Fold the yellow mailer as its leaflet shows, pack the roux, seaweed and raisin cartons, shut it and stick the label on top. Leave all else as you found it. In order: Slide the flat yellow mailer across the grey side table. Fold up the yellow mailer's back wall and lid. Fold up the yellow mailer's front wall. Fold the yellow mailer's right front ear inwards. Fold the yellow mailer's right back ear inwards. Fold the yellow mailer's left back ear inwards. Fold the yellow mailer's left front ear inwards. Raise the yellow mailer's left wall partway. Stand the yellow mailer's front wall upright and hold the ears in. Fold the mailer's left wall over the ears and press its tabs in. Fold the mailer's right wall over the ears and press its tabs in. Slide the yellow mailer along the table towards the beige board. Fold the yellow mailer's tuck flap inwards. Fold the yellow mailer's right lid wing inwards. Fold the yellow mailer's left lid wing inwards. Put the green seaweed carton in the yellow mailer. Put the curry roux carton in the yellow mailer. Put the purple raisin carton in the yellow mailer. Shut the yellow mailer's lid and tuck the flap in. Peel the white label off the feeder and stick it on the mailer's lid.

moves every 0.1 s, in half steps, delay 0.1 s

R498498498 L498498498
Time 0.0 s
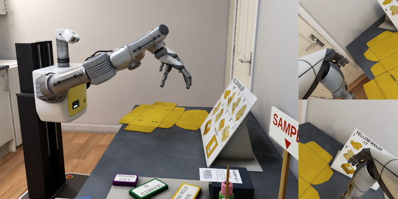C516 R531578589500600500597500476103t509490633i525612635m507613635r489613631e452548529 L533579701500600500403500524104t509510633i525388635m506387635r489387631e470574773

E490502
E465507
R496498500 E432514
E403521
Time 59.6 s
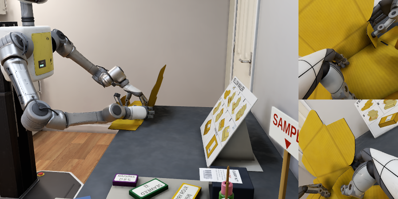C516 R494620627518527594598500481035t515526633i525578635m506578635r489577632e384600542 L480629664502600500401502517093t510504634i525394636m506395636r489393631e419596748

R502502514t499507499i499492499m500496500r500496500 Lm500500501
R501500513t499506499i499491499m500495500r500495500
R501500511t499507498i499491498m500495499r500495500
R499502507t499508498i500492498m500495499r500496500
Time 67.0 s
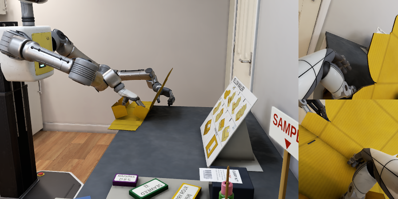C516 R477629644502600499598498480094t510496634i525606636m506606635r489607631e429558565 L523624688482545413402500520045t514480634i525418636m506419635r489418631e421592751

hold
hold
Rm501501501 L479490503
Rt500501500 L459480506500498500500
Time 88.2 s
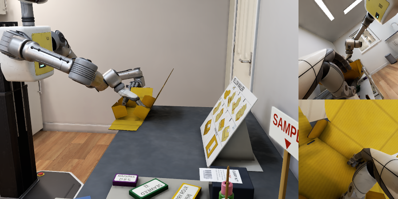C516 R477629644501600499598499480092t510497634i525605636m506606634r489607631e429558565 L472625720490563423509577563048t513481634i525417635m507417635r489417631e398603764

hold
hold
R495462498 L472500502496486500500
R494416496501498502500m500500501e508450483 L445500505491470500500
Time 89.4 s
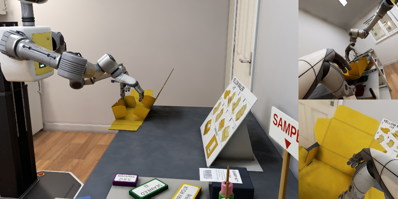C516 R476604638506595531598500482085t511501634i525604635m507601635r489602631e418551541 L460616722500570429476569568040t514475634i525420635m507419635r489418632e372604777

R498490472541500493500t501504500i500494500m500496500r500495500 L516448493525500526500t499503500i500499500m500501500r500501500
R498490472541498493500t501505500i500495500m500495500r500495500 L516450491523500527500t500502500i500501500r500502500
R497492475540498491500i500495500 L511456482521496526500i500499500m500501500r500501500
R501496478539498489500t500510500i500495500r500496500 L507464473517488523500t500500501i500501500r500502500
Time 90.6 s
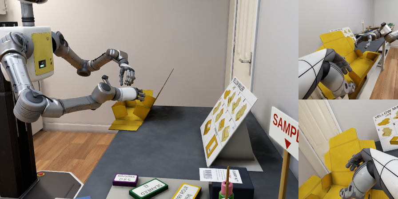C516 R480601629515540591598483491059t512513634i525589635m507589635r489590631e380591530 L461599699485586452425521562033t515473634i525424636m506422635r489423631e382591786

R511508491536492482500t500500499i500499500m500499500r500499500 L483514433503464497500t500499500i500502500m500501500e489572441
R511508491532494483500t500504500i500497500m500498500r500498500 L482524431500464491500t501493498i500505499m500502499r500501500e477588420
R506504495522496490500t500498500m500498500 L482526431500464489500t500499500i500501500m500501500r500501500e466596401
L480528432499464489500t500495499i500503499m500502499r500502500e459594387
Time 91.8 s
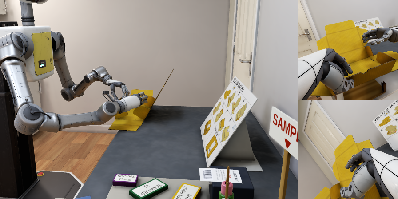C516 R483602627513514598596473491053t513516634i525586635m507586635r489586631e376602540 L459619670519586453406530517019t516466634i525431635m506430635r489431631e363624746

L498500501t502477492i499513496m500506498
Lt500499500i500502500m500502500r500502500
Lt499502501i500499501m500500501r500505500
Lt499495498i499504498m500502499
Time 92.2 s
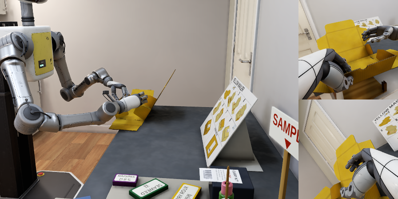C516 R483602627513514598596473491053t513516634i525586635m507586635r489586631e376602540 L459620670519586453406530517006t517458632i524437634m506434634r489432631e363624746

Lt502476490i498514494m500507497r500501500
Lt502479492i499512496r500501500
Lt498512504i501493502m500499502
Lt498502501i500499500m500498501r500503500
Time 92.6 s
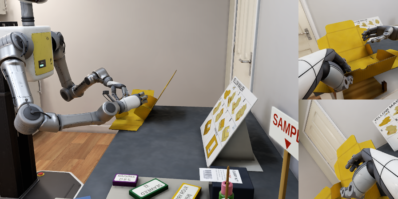C516 R483602627513514598596473491053t513516634i525586635m507586635r489586631e376602540 L459620670519586453406530517000t518453631i524439634m507438633r489435631e363624746

Lt501486494i499508497m500503499
Lt504467483i497519492m499510496
Lt504468482i497519492m499510496r500502500
Lt503470483i498519491r500508497
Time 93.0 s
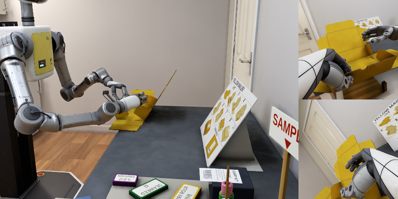C516 R483602627513514598596473491053t513516634i525586635m507586635r489586631e376602540 L459620670519586453406530517000t518452631i523439633m506438634r489437632e363624746

Lt503471483i499520491m500510496
Lt503470483i499521491
Lt503470483
Lt503469482i500521490
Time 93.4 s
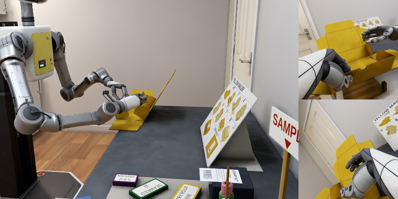C516 R483602627513514598596473491053t513516634i525586635m507586635r489586631e376602540 L459620670519586453406530517000t518452631i521439633m506439634r489440631e363624746

Lt503469482i503521490m500509496
Lt503469482
Lt503468482i494520491r500504499
Lt503468482
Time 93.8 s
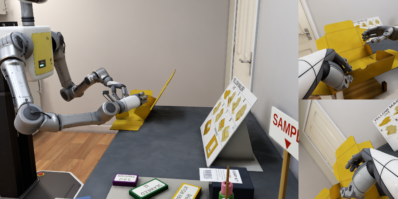C516 R483602627513514598596473491053t513516634i525586635m507586635r489586631e376602540 L459620670519586453406530517000t518453631i527440634m506440634r489441631e363624746

Lt503468482
Lt503467481i490517491r500506497
R497498499 Lt504467480r500509496
Lt504467481i493518490
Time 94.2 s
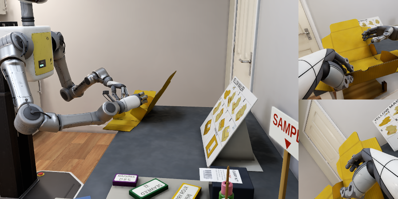C516 R483602627513514598596473491053t513516634i525586635m507586635r489586631e376602540 L459620670519586453406530517000t518453632i525441634m506439634r489438632e363624746

Lt503468481i499520490r500508497
Lt503468482m500510495
R498498501 L498500501500498500500t503468482r500505498
Lt503469482
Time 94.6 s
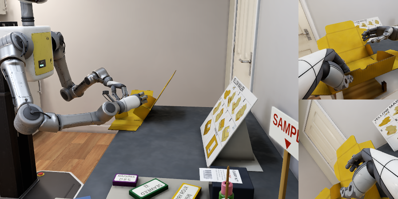C516 R483602627513514598596473491053t513516634i525586635m507586635r489586631e376602540 L459620670519586453406530517000t518453631i522440634m507440634r489440631e363624746

R500504500 Lt503469482
R501518497501500502500 Lt502469482
R503526497500500504500 Lt502469482
R504528498501500506500 Lt502469482
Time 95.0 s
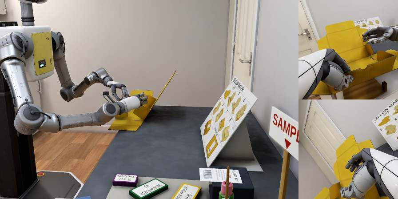C516 R483605626513513598596474491053t513516634i525586635m507586635r489586631e376602540 L459620670520586453406530517000t518453631i522440634m507440634r489440631e363624746

R498522501 L504498498502500505500t502469482
R486510502502500504500 L509496496503500516500t502469482
R477502504 L514496496504500524500t502469482
R476500504 L515498495505500526500t502469482
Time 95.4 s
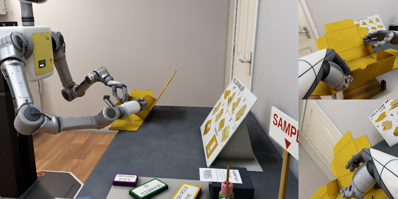C516 R482608626512513598597477491053t513516634i525586635m507586635r489587631e374604540 L460619669513588454404523517000t518453631i522440634m507440634r489440631e371623746

R476502504498500501500 L515498495506500528500t502469482
R476502504 L514498498506500528500t502469482
R476506504500500500500 L512500497505500520500t502469482
R477508504501500497500r499499500 L505500498502500510500t501469482
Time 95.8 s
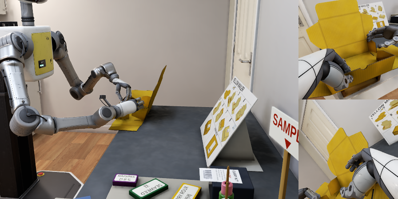C516 R477609627512514598597477491053t513516634i525586635m507586635r489587631e369605540 L463619669495591458402503518000t518453631i522440634m507440634r489440631e384620744

R480508505500500496500 L500500500t501469482
R482510504499500494500 Lt501469482
R488510503499500494500r499498500 Lt501469482
R495506502 Lt501469482
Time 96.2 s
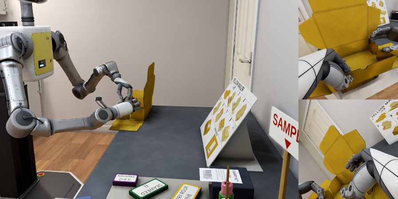C516 R473611628513514598596474491053t513516634i525586635m507586635r489587631e366607541 L463619668492591458402500518000t518453631i522440634m507440634r489440631e385619744

Lt501469482
Rt500498501 Lt501469482
Rr499499500 Lt501469482
Rt499497501 Lt499475487i499517492m499508496r500504498
L499500498t498482492i500512495m499505497r500503499
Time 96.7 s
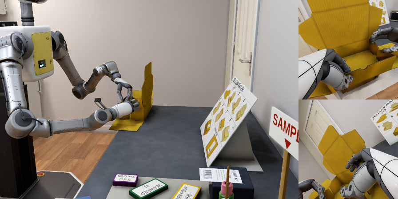C516 R473611628513514598596472491052t513517634i525586635m507586635r489586631e366608541 L463619668493591458402500518000t518453631i522440634m507440634r489440631e385619744

L501498497500498500500t499491497i500506498m500503499r500502499
L501496497t500499500i501500500m501500500r500501500
Rt499497500 L501488497t500500499i499499500r500499500
L501472497m500499500
Rt499496499 L500456500
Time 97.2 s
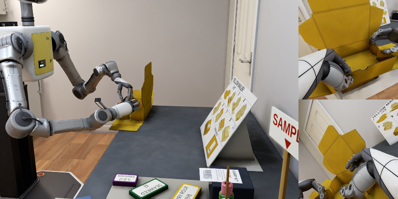C516 R473611628513514598596472491052t513517635i525586635m507586635r489586631e366608541 L463618668493591458402500518001t518456632i523439634m507439634r488439632e385619744

L500444509499504498500
L502444523497512497500t500502500i500496500m500496500r500496500
Rr499500500 L500452539495520494500t498509501i501492500m500494500r500491500
L502460556491526491500t498511502i502493501m500494501r500492500
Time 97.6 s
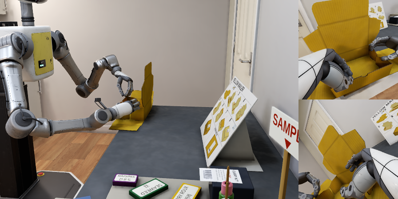C516 R473611628513513598596472491052t513517634i525586635m507586635r489586631e366608541 L464608670492590458402501521001t518455631i522438634m507438634r488438631e391616746

Rt499495500 L502468567491532491500t498509502i502496501m500496501
L502470572491534489500t499506502
L503472573491534489500
R497504499 L505476570490534487500i501500500m499499500
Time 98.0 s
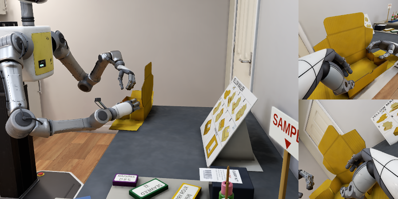C516 R473611628513514598596472491053t513517634i525586635m507586635r488586631e366608541 L464599685489588454412512545019t516467634i524431635m507431635r488430631e389606766

L510484566491534484500
L516492563492532482500e492476536
Rt499494501 L518498560492530482500e496482524
L519502557491530480500e501484517
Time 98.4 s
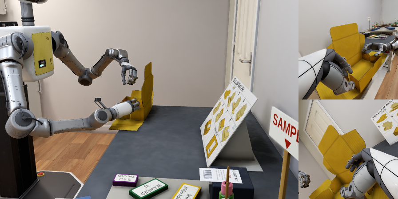C516 R473611628513514598596472491053t513517634i525586635m507586635r488586631e366608541 L467597700488587452428526564021t515468634i525431635m506431635r488430631e386601775

L519504557493530479500e508484512
L519506557492530477500e511490506
L520508554489528476500
L520512548488524475500
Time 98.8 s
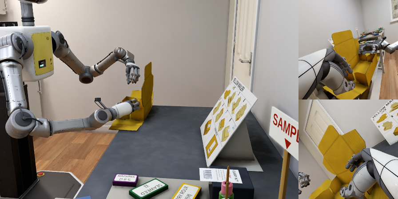C516 R473611628513514598596472491053t513516635i525586635m507586635r488586631e366608541 L472598712491585448449541576021t515468634i525431635m506431635r488430631e388598777

Rr500500501 L520516544488520473500
Rt499494499 L519518542486520474500
L521520541483518473500
Rr500499500 L520522539483518473500
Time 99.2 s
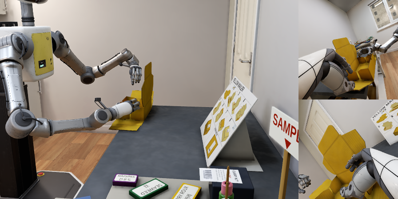C516 R473611628513514598596473491053t513516634i525586635m507586635r489587632e366608541 L477601722499580439471558576021t515468634i525431635m506431635r488430631e390600774

L519526537484518474500
Rr499499499 L520536530484520479500
L520552520486526484500
L520566504487530491500
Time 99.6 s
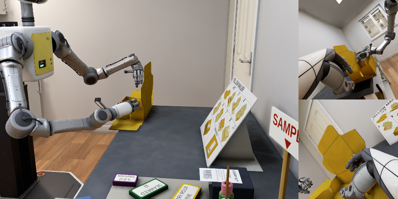C516 R473611628513514598596472491054t513516634i525586635m507586635r489586631e366608541 L481608729503570429494571570021t515468634i525431635m506431635r488430631e400598768

L521574493490530498500e594456461
L521570477494526501500e594444464
Rt499495501 L518558463498518501500e584448462
L513538466502510499500
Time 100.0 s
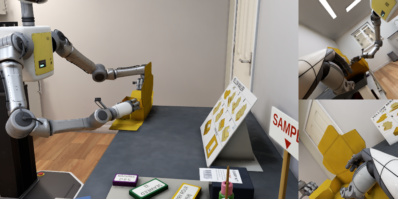C516 R473611628513514598596473491054t513516634i525586635m507586635r489586631e366608541 L486623726489563423509577563021t515468634i525431635m506431635r488430631e418589760

hold
Rr499500500 L498500496
hold
L499498498500500500500
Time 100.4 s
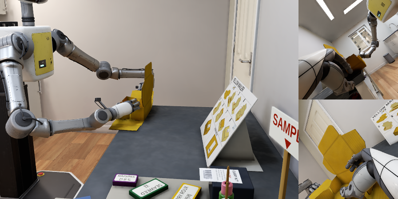C516 R473611628513514598596473491053t513516635i525586635m507586635r489586631e366608541 L487627723487564424511577563021t515468634i525431635m506431635r488430631e421588758

Rt499495499
hold
hold
Rt499494500
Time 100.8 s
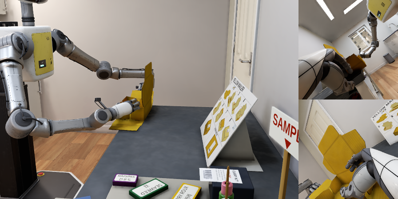C516 R473611628513514598596472491053t513517634i525586635m507586635r488586631e366608541 L487627723487564424511577563021t515468634i525431635m506431635r488430631e421587758

hold
L496496500
Rt499494500
hold
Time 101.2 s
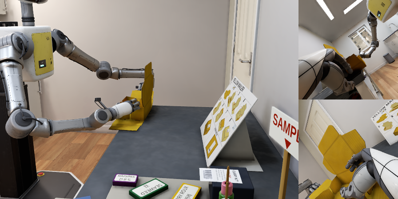C516 R473611628513514598596472491053t513516634i525586635m507586635r488586631e366608541 L487627723487564424511577563021t515468634i525431635m506431635r488430631e421587758

Rr500500501 L497498497
hold
L498496495t500501500i500499500r500499500
L496490477
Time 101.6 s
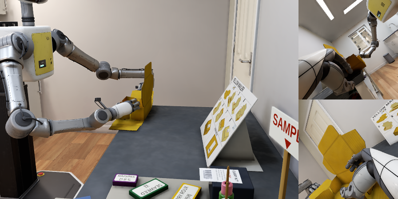C516 R473611628513514598596473491053t513516634i525586635m507586635r489587632e366608541 L487627723487564424511577563021t515468634i525431635m506431635r488430631e420588758

Rr500499499 L493482461t500502500i500498500m500498500r500498500
L492470458500502500500t500503500i500497500m500497500r500497500
L492462462t500502500i500498500m500498500r500499500
Rr499500500 L491460467t499504500i500495500m500495500r500496500
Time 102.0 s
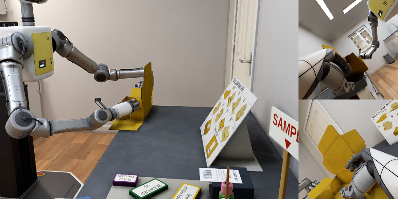C516 R473611628513514598596473491053t513516634i525586635m507586635r489586631e366608541 L486621715486564425512577563026t515471634i525428635m506428635r488427631e415593759

Rt499494501 L492460468t500501500i500498500m500497500r500499500
L491464467t499504500i500496500m501493500r500495500
L492468462t500502500i500499500m501496500r500499500
Rr499500500 L493472459t499505500i500496500m501493500r500495500e493506499
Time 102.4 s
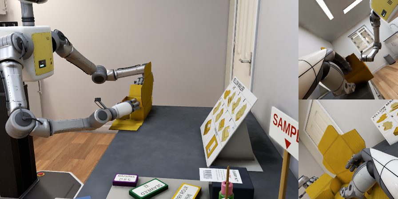C516 R473611628513514598596473491054t513515635i525586635m507586635r489586631e366608541 L484614707486564425512577563034t515474634i525424635m507423635r488424631e412596759

L491478456t500502500i500498500m500497500r500499500
Rt499495499 L489482452t499504500i500495500m500494500r500495500
Rr499500500 L488484449t499505500i500495500m499492500r500495500
L490486450
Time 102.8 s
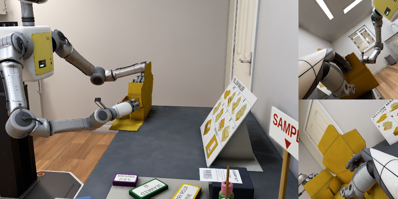C516 R473611628513514598596473491053t513516634i525586635m507586635r489586631e366608541 L482610697486564425512577563043t514478634i525420635m507417635r488419632e410598758

L492488453
L493494470
L497498488m500499501
hold
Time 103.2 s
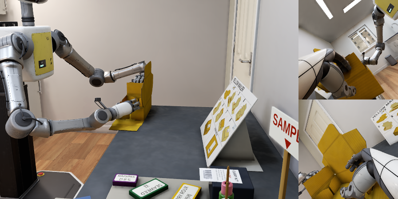C516 R473611628513514598596473491053t513516634i525586635m507586635r489587631e366608541 L481609691486564424512577563049t513481634i525418635m506414635r488417632e410600756

Lm500500501
Lm500500501
L497498499m500501500
hold
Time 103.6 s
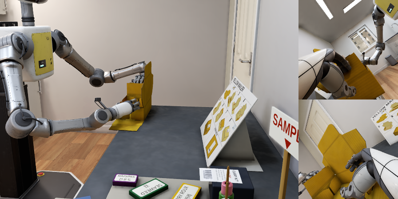C516 R473611628513514598596472491053t513516634i525586635m507586635r489586631e366608541 L481609691486564424512577563048t513481634i525418635m506415636r488417632e410600756

L496498486502500499500
L495498469m501500500
L493502461506500499500
Rr499499501 L493508459513500499500
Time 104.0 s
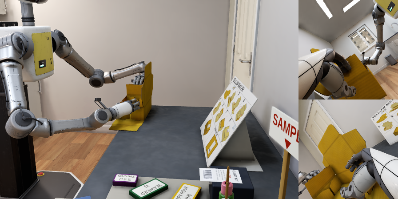C516 R473611628513514598596472491053t513516634i525586635m507586635r489587631e366608541 L481609686487566426512575565047t513481634i525419635m507417635r488417632e410601754

L492514464520500495500i500498501m500499501
L492518468528500494500i500497501
L494522476534500493500
L495524480536500492500
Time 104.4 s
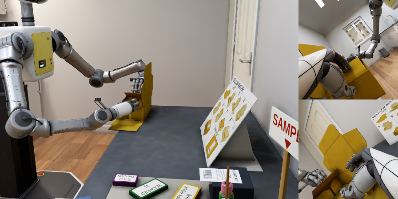C516 R473611628513514598596473491054t513515634i525586635m507586635r488587632e366608541 L480613680489579440514561578048t513481634i525416636m507418635r488417632e411600754

R501496497499500498500r499499499 L498526486536498492500i500501500
R503484497 L498530490539498493500m500499501
R503472501498498496500t499497501r500499499 L497528493539500493500
R502464505494496496500t500501500i500499500m500499500r501499500 L497524497536500492500t500499500r500501500
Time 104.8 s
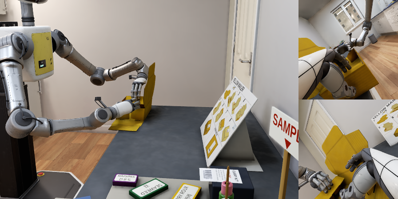C516 R473608628513514598595471492059t512511634i525586635m507586635r488586631e367607540 L480620678493593464516536592049t513481634i525416636m507415636r488417632e413597756

R506466513487494495500t501506500 L496518500532500488500t500496499i500503499m500502499r500504500
R507472521480490494500t501508500i500496500m500498500 L495516498528500485500t501492499i499505499m500503499r500505500
R510480526474486492500t500501500i500499500m500499500 L493512499526500484500t500493499m500503499
R511484530472484491500t500502500i500499500m500498500r500499500 L494510501523500483500t500495500i500504500m500502500r500503500
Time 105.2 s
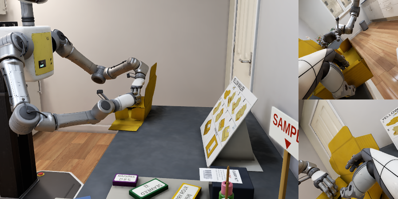C516 R475603632507527596594467503050t513517634i525583635m507585635r488585631e376597534 L479624679503599485519514597040t514475633i524419635m507418635r488421632e415595757

R510484533469482490500t500505500i500497500 L494510501520502482500t500497500i500504500m500502500
R510484533467482491500t501513498i499493499m500497499r500498500 L493508499518502481500t500497500i500504500m500503500
R510486533467484491500t500501500i500499500m500498500 L492508501511500482500t500497500i500504500r500501500
R510486533467484491500t500499500r500498500 L493506503506500484500t500496500i500504500m500503500r500501500
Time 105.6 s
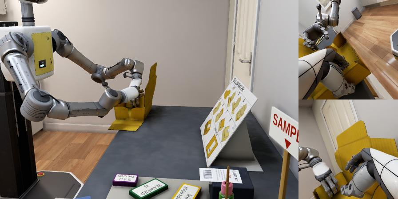C516 R477601638498546589591463521040t514524634i524579635m506582635r488583631e388585531 L479625679515599497520500598035t515473634i524422635m507420635r488423632e414594758

R509484535467482491500i500502501m500499501 L495504504500502487500i500504500m500503500
R511486534469482490500 L496500506497502488500t500495499i500505500m500503500r500502500
R510490533472482486500t500502500i500498500r500498500 L497500508494502487500t500494498i500506499m500503499
R510492531475482483500t501507499i500495499m500498499r500498500 L497500508492500488500t500492498i500507499m500503499
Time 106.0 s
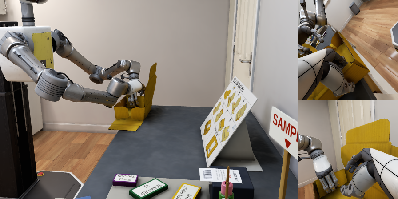C516 R480600646492567574583463543044t514521634i525580636m506581636r489582631e408561533 L479626680526597496521498598028t515469633i525424635m507424635r488425631e410597761

R510496531481482478500t500502500i500499499 L498498505491502491500t500492498i500508498m500503499r500502499
R510502531487480475500t500504499i500497499m500498499r500498500e529500535 L497498503492502493500t500492498
R511506528490478474500t500498500i500501500m500501500r500499500 L499496503492502493500t500491498i499508498m500502500
R511508528492476473500t499500500m500501500r500498500 L497496503490502493500t500490498i499509498m500502500
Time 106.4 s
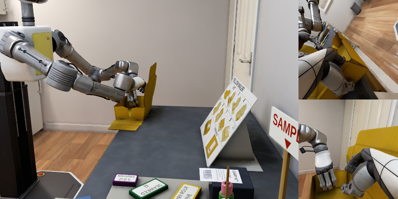C516 R482601652495577564568456559037t514525633i525577635m506579635r489579631e414558539 L479626681532594490522503598024t516467633i525426635m507427634r488427631e406598763

R509508529492476473500t500508499i500496500m500498500 L497496503490504493500t500489497m500503500
R509506529492478473500t500500501i500499501m500499501r500498500 L497498503491504495500t500489497i499510498
R510506526492478473500t500499500i500501500m500500501 L498498501t500488496i499511497m500504499r500501500
R510508526492478473500t500506499i500496499m500498500r500498500 L498498501497500499500t500487496i498512497
